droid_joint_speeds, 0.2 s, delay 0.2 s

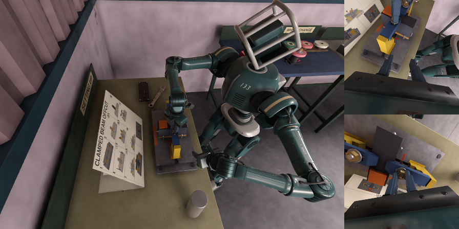R joints 92 8 -86 83 -88 94 -127, 458 30 166, 0 1 -100, -37 93 1, 19. L joints 76 73 -75 110 -54 67 -61, 408 206 185, -1 -72 -69, -100 1 0, 44. Torso joints 467. Base. Camera 712 516 896, -29 -60 -75, -92 38 5

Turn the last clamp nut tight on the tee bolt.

[0.15, 0.01, -0.13, 0.00, 0.15, -0.10, 1.82, 1.00, 0.04, 0.00, 0.02, 0.00, 0.02, 0.04, 0.03, 0.60, -0.019, 0.000, 0.000, 0.00]
